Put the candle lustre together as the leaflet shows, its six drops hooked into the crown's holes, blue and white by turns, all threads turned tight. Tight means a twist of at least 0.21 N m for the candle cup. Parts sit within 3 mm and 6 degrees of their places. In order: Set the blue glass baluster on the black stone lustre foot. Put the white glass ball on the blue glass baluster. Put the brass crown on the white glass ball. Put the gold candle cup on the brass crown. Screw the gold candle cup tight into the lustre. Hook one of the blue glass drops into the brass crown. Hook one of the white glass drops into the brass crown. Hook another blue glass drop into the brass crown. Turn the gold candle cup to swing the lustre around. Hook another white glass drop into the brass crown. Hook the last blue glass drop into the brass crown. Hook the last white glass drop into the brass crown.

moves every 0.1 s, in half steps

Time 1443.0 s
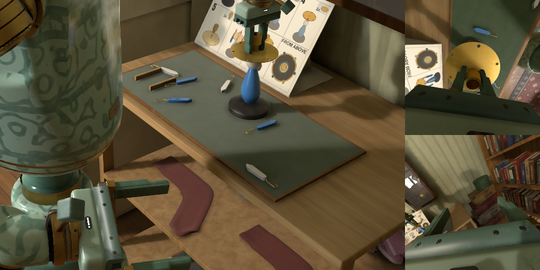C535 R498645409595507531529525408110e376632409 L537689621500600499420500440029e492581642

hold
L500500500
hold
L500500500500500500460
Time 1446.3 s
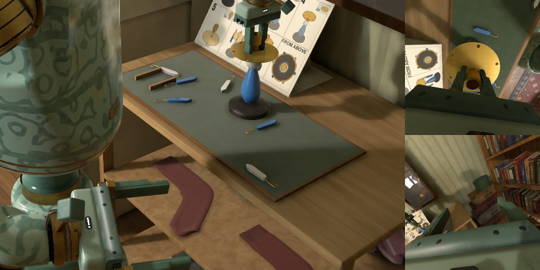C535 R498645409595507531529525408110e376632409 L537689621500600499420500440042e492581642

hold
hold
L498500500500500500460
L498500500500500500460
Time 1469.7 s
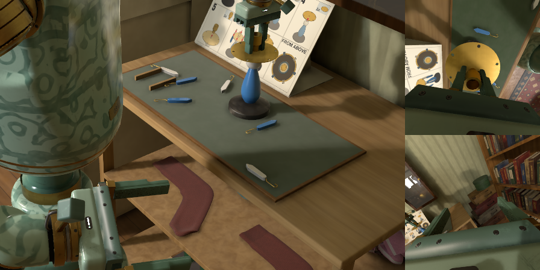C535 R498645409595507531529525408110e376632409 L537689621500600499420500440029e491582643

hold
hold
hold
L500502500
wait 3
L500502500500500500515
hold
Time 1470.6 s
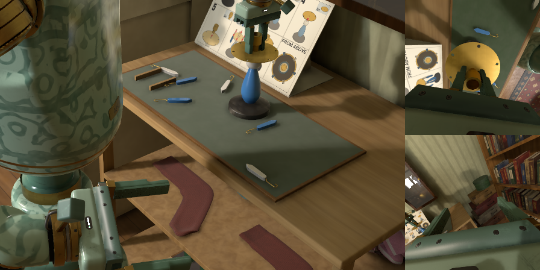C535 R498645409595507531529525408110e376632409 L537689621500600499420500440034e491582643

hold
hold
L498500500500500500460
L498500500500500500460
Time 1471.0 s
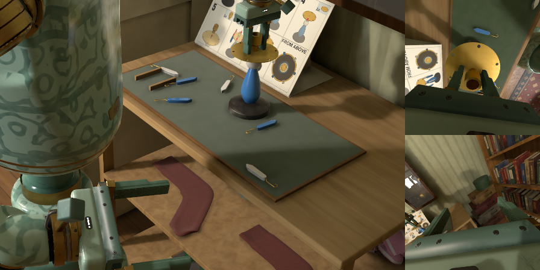C535 R498645409595507531529525408110e376632409 L537689621500600499420500440029e491582643

L500502500500500500471
hold
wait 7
L500502500500500500515
hold
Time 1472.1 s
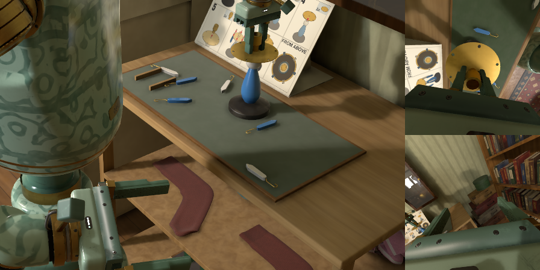C535 R498645409595507531529525408110e376632409 L537689621500600499420500440034e491582643

L500500500
hold
L500500500500500500460
L500500500500500500460
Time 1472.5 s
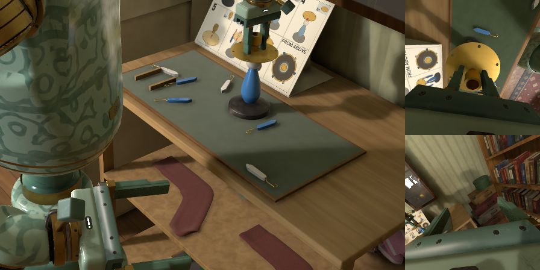C535 R498645409595507531529525408110e376632409 L537689621500600499420500440029e491582642

L500500500500500500461
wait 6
L500502500
hold
hold
L500502500498500500515
hold
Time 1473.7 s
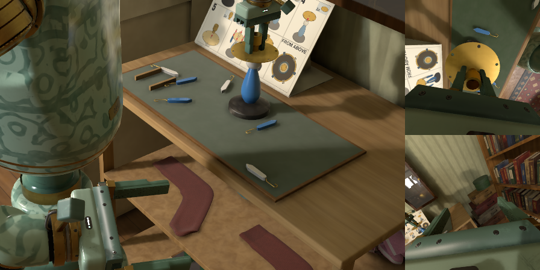C535 R498645409595507531529525408110e376632409 L537689621500600499420500440031e491582643

hold
L498500502
L498500502500500500460
L500500500500500500460
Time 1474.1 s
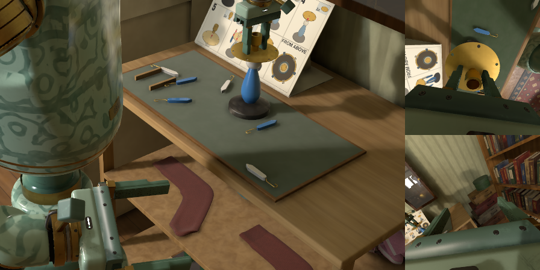C535 R498645409595507531529525408110e376632409 L537689622500600499420499440036e491582643

L500500500500500500464
hold
L500500500
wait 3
L500502500
hold
hold
L500502500500500500515
hold
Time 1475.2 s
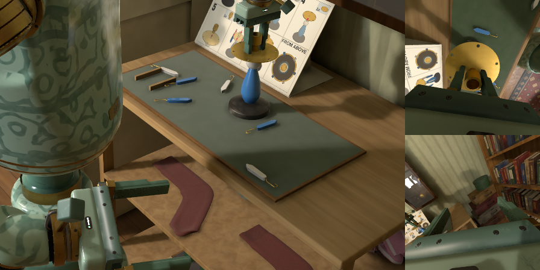C535 R498645409595507531529525408110e376632409 L537689621500600499420500440043e491582643

L500500500
hold
L500500500500500500460
L498500500500500500460
L498500500500500500468
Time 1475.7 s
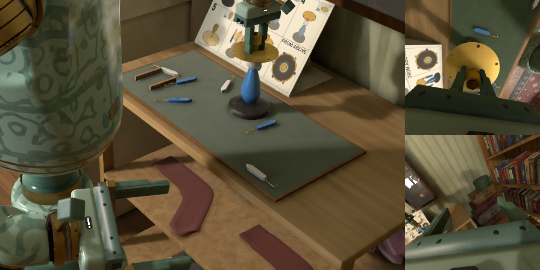C535 R498645409595507531529525408110e376632409 L537689621500600499420500440029e491582643

hold
hold
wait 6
L500500500500500500515
hold
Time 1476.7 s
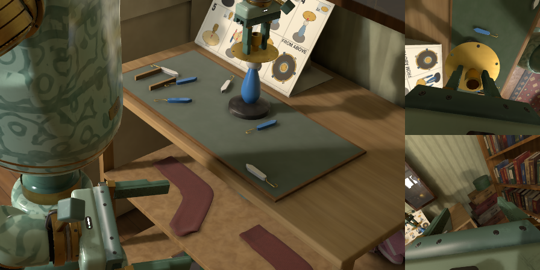C535 R498645409595507531529525408110e376632409 L537689621500600499420500440044e491582643

hold
hold
L500500500500500500460
L500500500500500500460
L500500500500500500468
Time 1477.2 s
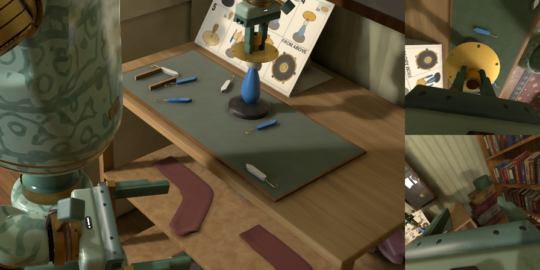C535 R498645409595507531529525408110e376632409 L537689621500600499420500440029e491582643

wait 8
L500500500500500500515
hold
hold
hold
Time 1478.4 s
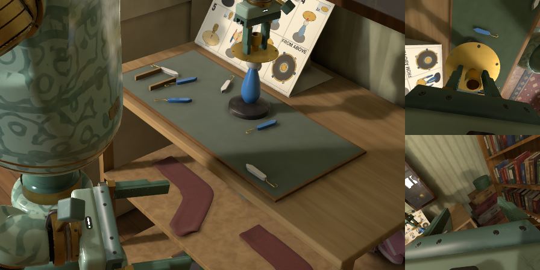C535 R498645409595507531529525408110e376632409 L537689621500600499420500440044e491582642

L498500500500500500460
L498500500500500500460
L500500500500500500460
L500500500500500500490
L500500500500500500490
L500500500500500500490
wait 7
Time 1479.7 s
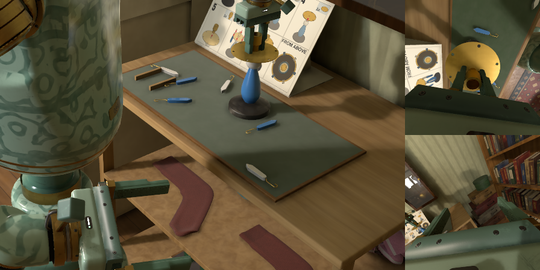C535 R498645409595507531529525408110e376632409 L537689621500600499420500440029e491582642

L500500500500500500515
hold
hold
hold
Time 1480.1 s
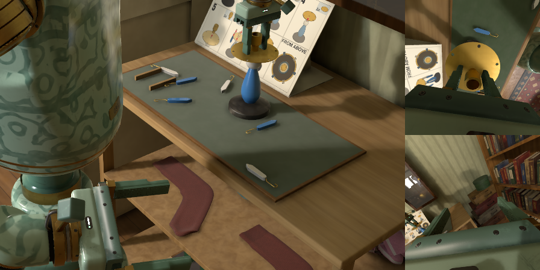C535 R498645409595507531529525408110e376632409 L537689621500600499420500440044e491582642

L500500500500500500460
L500500500500500500460
L500500500500500500471
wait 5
L500502500
hold
hold
L500502500500500500515
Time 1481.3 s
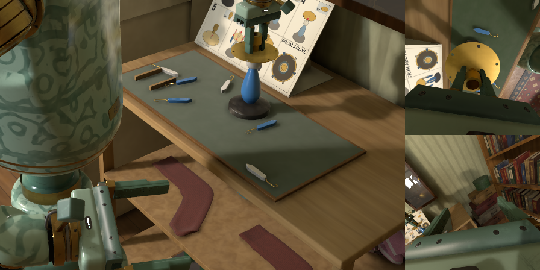C535 R498645409595507531529525408110e376632409 L537689621500600499420500440029e491582642

hold
L498500500
hold
hold
hold
